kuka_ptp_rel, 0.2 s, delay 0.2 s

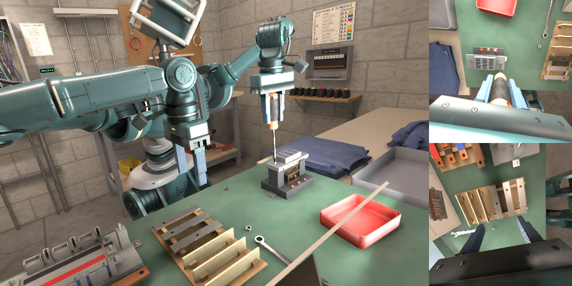R joints 116 68 -99 135 -73 94 -4, 308 -241 173, 0 0 -100, -95 32 0, 70. L joints 126 20 -104 102 122 -82 48, 385 29 234, 1 0 -100, -47 -88 0, 33. Torso joints 374. Base. Camera 643 -582 401, -58 75 -33, 81 58 -10

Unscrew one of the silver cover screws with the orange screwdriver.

R: PTP_REL {A1 0.04, A2 -0.01, A3 0.04, A4 -0.03, A5 0.07, A6 0.05, A7 -0.01}
L: PTP_REL {A1 3.43, A2 -1.31, A3 -3.60, A4 0.04, A5 2.93, A6 2.82, A7 21.66}
L: GRIP(0.0)
